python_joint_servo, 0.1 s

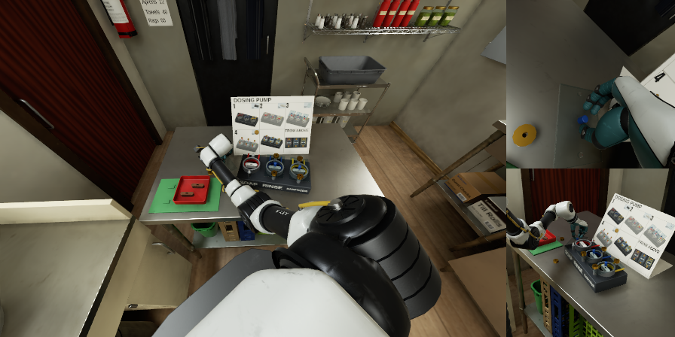R joints 33 4 62 -16 -63 34, 612 -320 34, 0 1 -100, 85 -53 0, 23, tips 15 28 124, 24 66 125, 6 66 125, -10 40 66, -21 39 60. Torso joints 444. Base. Head -40 50. Camera 52 -53 682, 49 -41 -77, -64 -77 0
arm.servo_j([0.570, 0.073, 1.085, -0.283, -1.101, 0.599])
arm.gripper.move(0.023)
arm.move_thumb(0.015, 0.028, 0.124)
arm.move_index(0.024, 0.066, 0.125)
arm.move_middle(0.006, 0.066, 0.125)
arm.move_ring(-0.010, 0.040, 0.066)
arm.move_little(-0.021, 0.039, 0.060)
torso.move(0.444)
base.move(0.000, 0.000, 0.000)
head.move(-0.698, 0.872)

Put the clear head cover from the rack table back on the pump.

arm.servo_j([0.566, 0.071, 1.051, -0.291, -1.064, 0.613])
